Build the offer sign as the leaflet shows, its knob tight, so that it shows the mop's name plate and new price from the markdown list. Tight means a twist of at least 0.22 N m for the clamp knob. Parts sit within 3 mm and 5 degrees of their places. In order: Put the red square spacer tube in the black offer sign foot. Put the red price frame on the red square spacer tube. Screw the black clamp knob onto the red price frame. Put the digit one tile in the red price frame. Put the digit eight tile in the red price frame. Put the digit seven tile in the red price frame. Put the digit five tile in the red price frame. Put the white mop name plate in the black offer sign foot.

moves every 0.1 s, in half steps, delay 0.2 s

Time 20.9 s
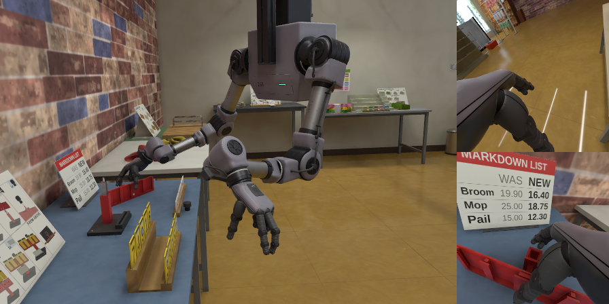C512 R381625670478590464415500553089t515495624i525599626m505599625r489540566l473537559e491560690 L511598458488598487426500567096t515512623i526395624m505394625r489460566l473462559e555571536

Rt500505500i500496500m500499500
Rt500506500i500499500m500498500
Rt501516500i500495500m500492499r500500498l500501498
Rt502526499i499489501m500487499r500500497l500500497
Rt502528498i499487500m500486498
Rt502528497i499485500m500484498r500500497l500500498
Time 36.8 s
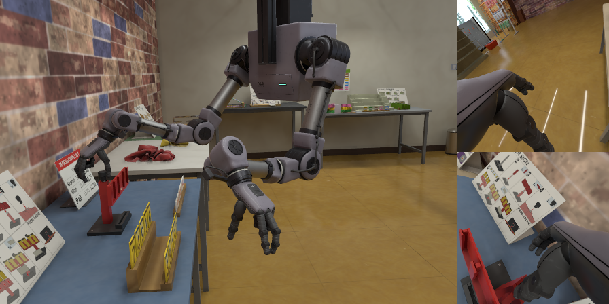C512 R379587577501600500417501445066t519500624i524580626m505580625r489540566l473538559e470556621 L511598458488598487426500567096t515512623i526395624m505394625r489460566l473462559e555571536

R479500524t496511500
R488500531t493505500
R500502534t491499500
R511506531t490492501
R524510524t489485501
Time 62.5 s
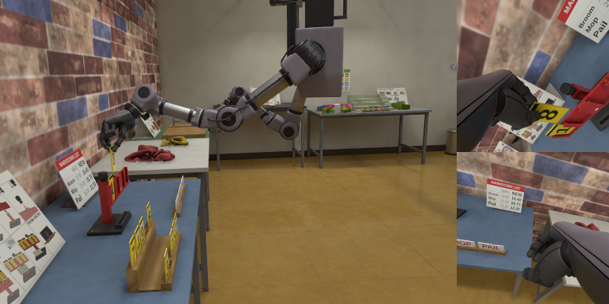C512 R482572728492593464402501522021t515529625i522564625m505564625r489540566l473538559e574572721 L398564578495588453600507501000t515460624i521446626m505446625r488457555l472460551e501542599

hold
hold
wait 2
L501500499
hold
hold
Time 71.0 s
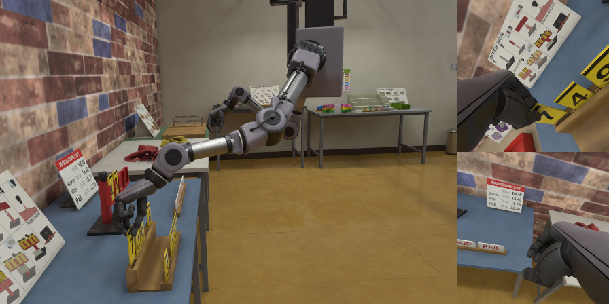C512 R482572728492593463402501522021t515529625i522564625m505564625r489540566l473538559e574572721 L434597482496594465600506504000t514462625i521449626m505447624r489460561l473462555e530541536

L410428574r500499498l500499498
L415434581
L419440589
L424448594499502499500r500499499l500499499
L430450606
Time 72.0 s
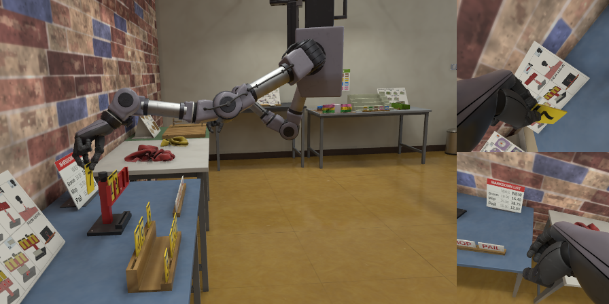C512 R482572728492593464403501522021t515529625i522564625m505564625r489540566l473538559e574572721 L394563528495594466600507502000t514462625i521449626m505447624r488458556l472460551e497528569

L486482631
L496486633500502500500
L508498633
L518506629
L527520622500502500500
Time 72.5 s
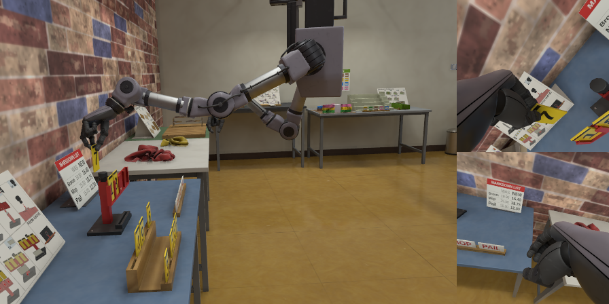C512 R482572728492593464402501522021t515529625i522564625m505564625r489540566l473538559e574572721 L389557564494594465600507501000t514462625i521449626m505447624r488457556l472460551e494529589

L533532616
L529544581
L518544547
L508528520
L503508506
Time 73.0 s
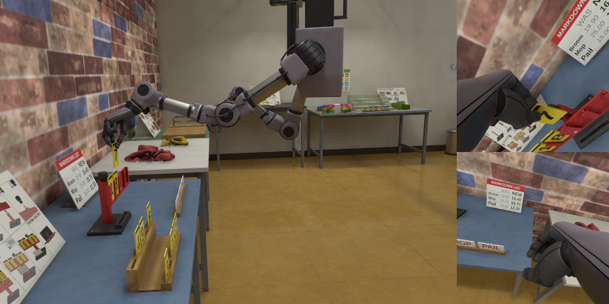C512 R482572729493593464402501522021t515529625i522564625m505564625r489540566l473538559e574572721 L396563594493594465600507500000t514462625i521449626m505447624r488457556l472460551e501539607

hold
hold
L500502497501494499500
L500504497501486499500
L500508500
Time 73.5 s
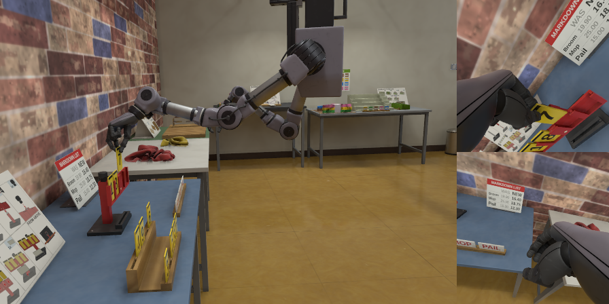C512 R482572728492593464402501522021t515529625i522564625m505564625r489540566l473538559e574572721 L397567597493594466600507500000t514462625i521449626m505447624r488457556l472460551e502541608

L501510501
L500516500
L500518500
L500512500
hold
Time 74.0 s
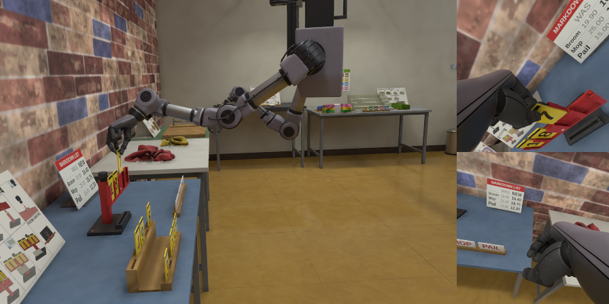C512 R482572728492593464402501522021t515529625i522564625m505564625r489540566l473538559e574572721 L397569597496594466600506506000t514462625i521449626m505447624r488457556l472460551e502540609

hold
hold
L499518499
L497536500501500499500
L500552500501498499500
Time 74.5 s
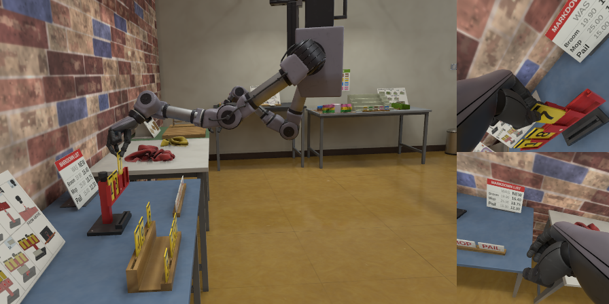C512 R482572728492593464402501522021t515529625i522564625m505564625r489540566l473538559e574572721 L397571597496594466600506506000t514462625i521449626m505447624r488457556l472460551e502541609

L499556501
L499546501
L499528501
L500512500
L500504500500498500500
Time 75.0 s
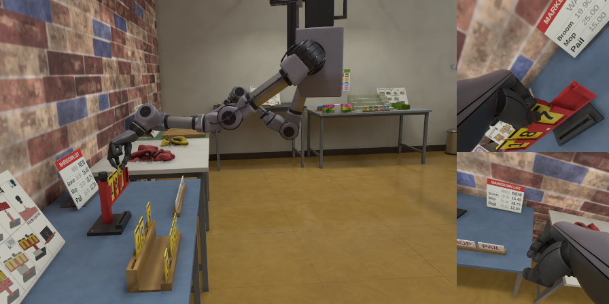C512 R482572728492593464402501522021t515529625i522564625m505564625r489540566l473538559e574572721 L396585597497594466600506507000t514462625i521449626m505447624r488457556l472460551e503541608

hold
L500502500500500500500
Lt503485495i499507498m500504498
Lt501495498i500502499m500501499
L500500500t500501500i500499500m500499500
hold
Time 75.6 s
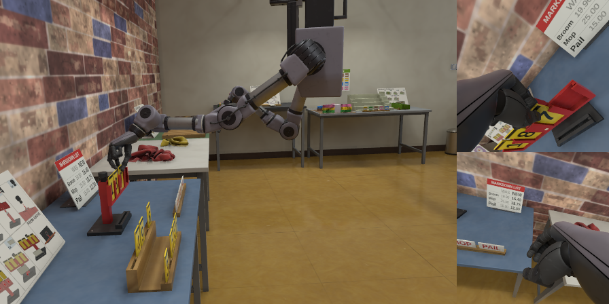C512 R482572728492593464402501522021t515529625i522564625m505564625r489540566l473538559e574572721 L396585597497594466600506507000t514462625i521449626m505447624r488457556l472460551e502541608

Li500498501
Lt500499500i500497501m500498500
L501496501
L503476509t501503499i501493500m500495500
L503454514t501506499i501490499m500492501r500502504l500502504
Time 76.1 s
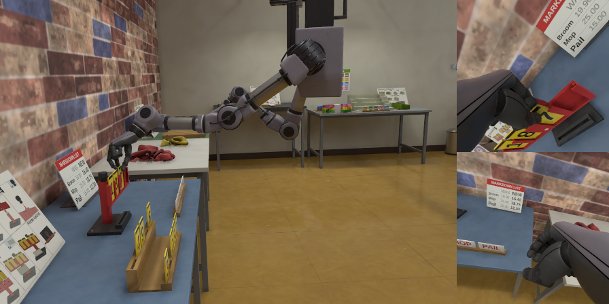C512 R482572728492593464402501522021t515529625i522564625m505564625r489540566l473538559e574572721 L396585597497594466600506507003t514465625i521447626m505446624r488457556l472460551e502541608

L513446507t501508499i501488499m500491501r500503506l501503505
L528454489t500505500i501492499r500503507l501502506
L554478455t500502500r500501506l500501505
L571504424r500500504
L580524407499502499500t500499500r500499503l500500502
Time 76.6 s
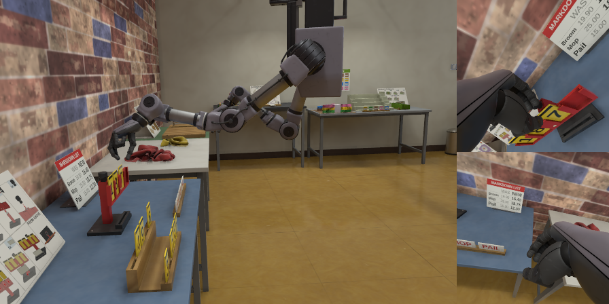C512 R482572728492593464402501522021t515529625i522564625m505564625r489540566l473538559e574572721 L401574597496594467600506507021t515471624i522436625m505436625r489461562l473462556e505544609

L581534403l500500501
L580542402l500500501
L580548399500500500500
L577548402
L577550404
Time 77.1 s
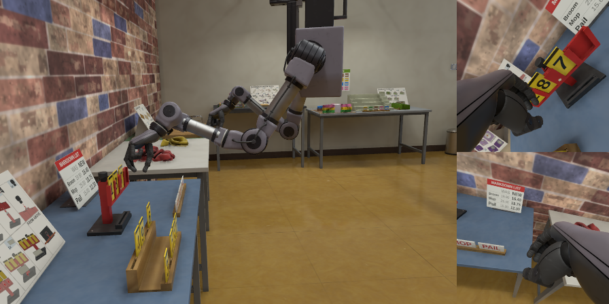C512 R482572728492593463402501522021t515529625i522564625m505564625r489540566l473538559e574572721 L423582571496594466600506506020t515471624i522435625m505435625r489460566l473462559e523562590

L576552406
L574556404500502500500
L573560406
L567560411
L551554432
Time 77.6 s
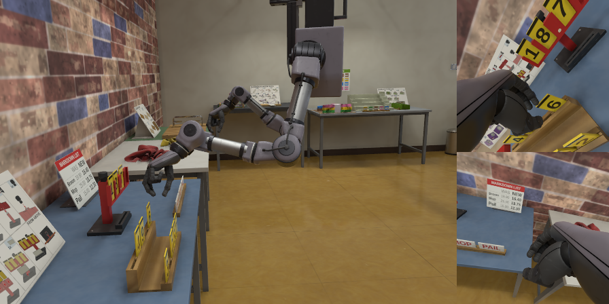C512 R482572728492593463402501522021t515529625i522564625m505564625r489540566l473538559e574572721 L444596545495594466600507505020t515471624i522435625m505435625r489460566l473462559e547566559

L533546456
L517528480
hold
hold
hold
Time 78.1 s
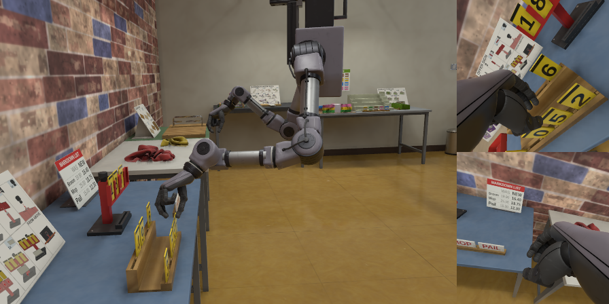C512 R482572728492593464402501522021t515529625i522564625m505564625r489540566l473538559e574572721 L454607532495594466600507505020t515471624i522435625m505435625r489460566l473462559e561560543

L500524500500502500500
L500544500t500498500i500501500m500501500
L500542503499502499500t500495500i500504500m500505500
L499530501
L500516500t500496500i500504500m500505500
Lt500496500i500504500m500505500
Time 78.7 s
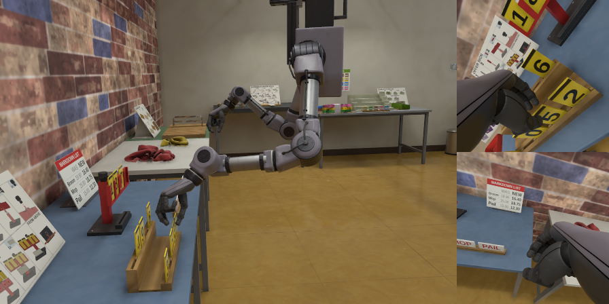C512 R482572728492593464403501522021t515529625i522564625m505564625r489540566l473538559e574572721 L454614532496594466600506504018t515469624i522436625m505437625r489460566l473462559e561562547

Lt500496500i500504500m500505500
Lt500496500i500504500m500505500
Lt500496500i500504500m500505500
Lt500495500i500504500m500505500
Lt500501500i500505500m500500499
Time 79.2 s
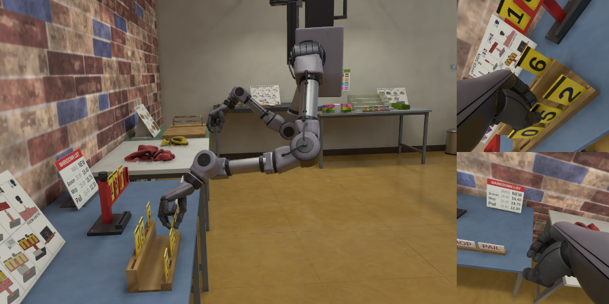C512 R482572728492593464402501522021t515529625i522564625m505564625r489540566l473538559e574572721 L454616532496594465600506504004t515463624i521443625m505444625r489460566l473462559e561563548

Lt500497499i500502500m500502499
Lt501490497i500502499m500505498r500500499l500500499
Lt502483495i500504498m500508497r500500497l500500497
L500490500t502480493i499507497m500509496
L499468499m500510495r500500497
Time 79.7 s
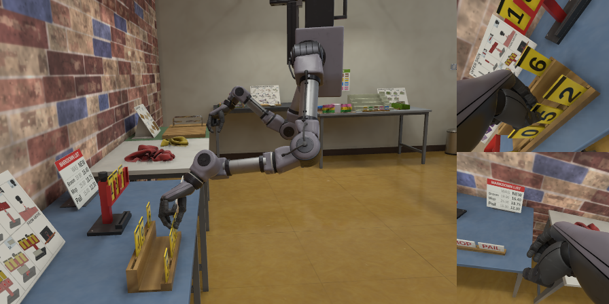C512 R482572728492593464402501522021t515529625i522564625m505564625r489540566l473538559e574572721 L454616532496594465600506504001t515462625i521446626m505446626r489460566l473462559e561563548

L494444500i499509497m500511495r500500497l500500498
L490424501t503482493l500500498
L479408510i499509496m500510495r500500497l500500498
L462400521r500499497l500500498
L443396534
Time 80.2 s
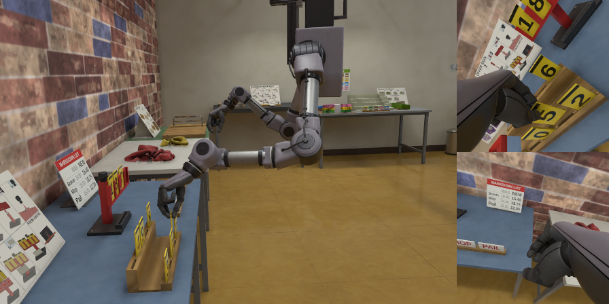C512 R482572728492593463402501522021t515529625i522564625m505564625r489540566l473538559e574572721 L452602532495594465600506503000t515460625i521446626m505447626r489460561l473462555e559558541

L432402542t502482493r500499497l500499498
L425408552500502500500
L423418559
L425426566r500499499l500499499
L423428576
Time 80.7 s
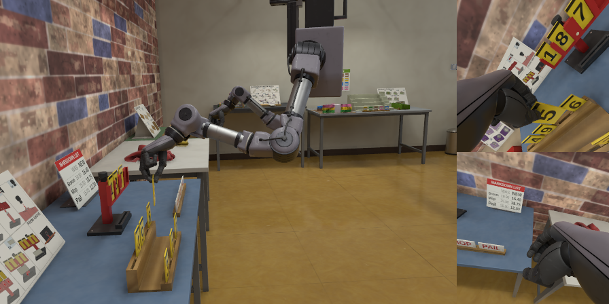C512 R482572728492593464403501522021t515529625i522564625m505564625r489540566l473538559e574572721 L437578542495594466600506503000t515460625i521446625m505447626r488458557l473462553e541559550

L423434582500502500500
L426440587l500499499
L433448591499502501500
L439456597
L441464603
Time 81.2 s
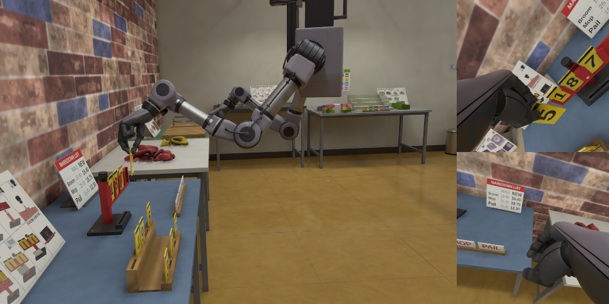C512 R482572728492593464403501522021t515529625i522564625m505564625r489540566l473538559e574572721 L415558565495594466600506502000t515460625i521446625m505447626r488457556l472460551e510551585

L444470611500502500500
L451484613
L458502617499502501500
L470530609
L481556586
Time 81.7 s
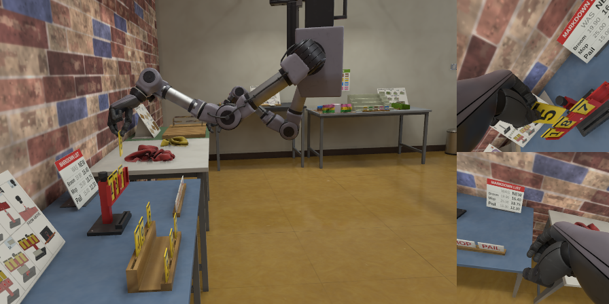C512 R482572728492593464403501522021t515529625i522564625m505564625r489540566l473538559e574572721 L401550591495594466600506501000t515460625i521446625m505447626r488457556l472460551e500539605

L490568555501502501500
L497568528
L499550510
L501524501
hold
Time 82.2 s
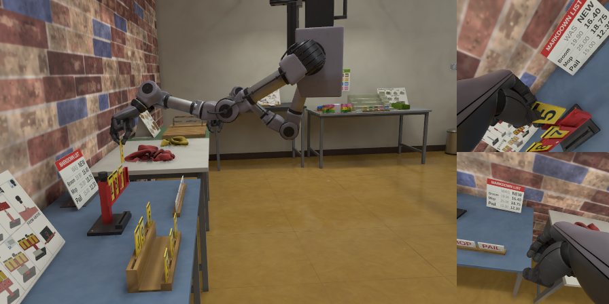C512 R482572728492593464402501522021t515529625i522564625m505564625r489540566l473538559e574572721 L396564612494594466600506499000t515460625i521446625m505447626r488457556l472460551e501536617

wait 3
L499500499
hold
hold
L500498500
hold
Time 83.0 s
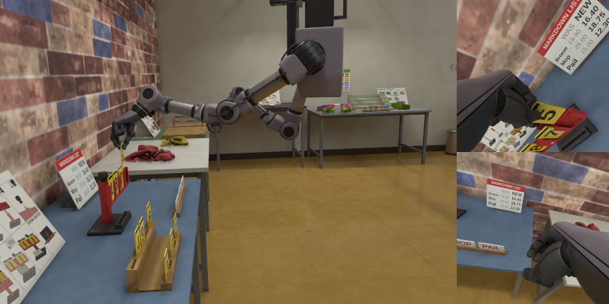C512 R482572728492593464402501522021t515529625i522564625m505564625r489540566l473538559e574572721 L396567612494594466600506499000t515460625i521446625m505447626r488457556l472460551e502537617

hold
L503502500497510497500
L506504500494518494500
L506508500
L501510501
L499516501
L500518500
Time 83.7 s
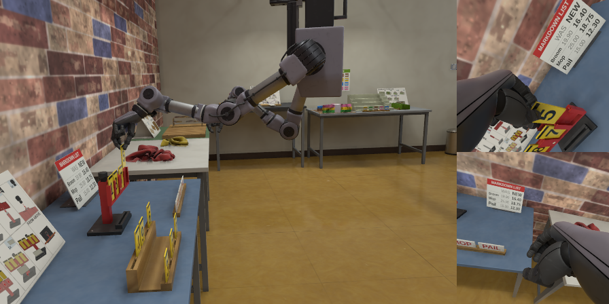C512 R482572728492593464402501522021t515529625i522564625m505564625r489540566l473538559e574572721 L397568612493593464600504491000t515460625i521446625m505447626r488457556l472460551e502538616

L501512499
hold
L500500500500502500500
hold
hold
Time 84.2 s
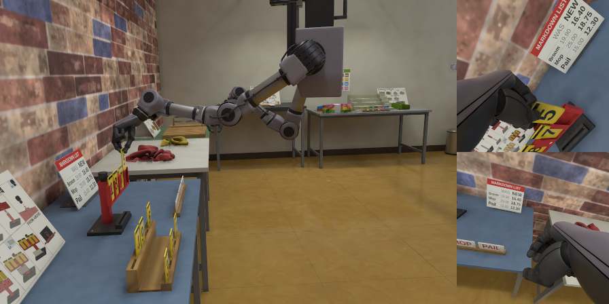C512 R482572728492593464402501522021t515529625i522564625m505564625r489540566l473538559e574572721 L397571612493593464600504491000t515460625i521446625m505447626r488457556l472460551e503538616

L499518501
L497536500t501482493
L500552500
L499556501
L499546501
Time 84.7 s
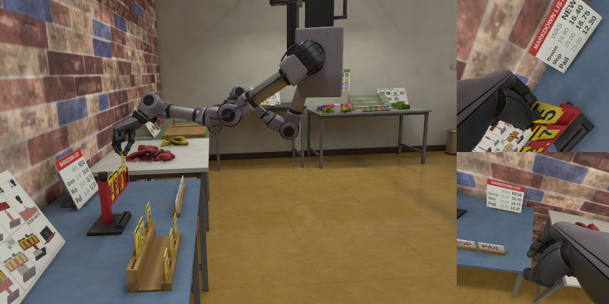C512 R482572728492593464402501522021t515529625i522564625m505564625r489540566l473538559e574572721 L397575612493593464599504490000t515460625i521446625m505447626r488457556l472460551e503539616

L497528500
L499512499
L500502500
hold
hold
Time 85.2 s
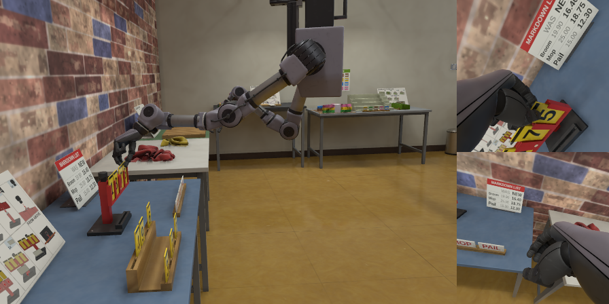C512 R482572728492593464402501522021t515529625i522564625m505564625r489540566l473538559e574572721 L396585612493593464599504490000t515460625i521446625m505447626r488457556l472460551e503540615

hold
L500500500500498500500t501486495i499507497m500507496
L500498500t500495499i500502499m500502499
Lt500501500i500499500m500499500
hold
Lt500501500i500499500m500499500
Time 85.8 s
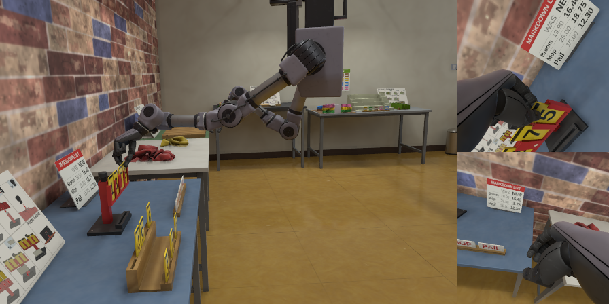C512 R482572728492593464402501522021t515529625i522564625m505564625r489540566l473538559e574572721 L396584612493593464600504491002t515462625i521444625m505446626r488457556l472460551e503540615

L499496501i500499500
L501478510t500503500i500497500m500497500
L506458514503500500500t500501500i500499500m500499500
L520452509510502499500t500504500i500496500m500496500r500500501l500500501
L540456497518504496500t500506499i501494500m500493499r500501505l500501504
L562464483528504495500t500509499i501490500m500490499r500503506l501502505
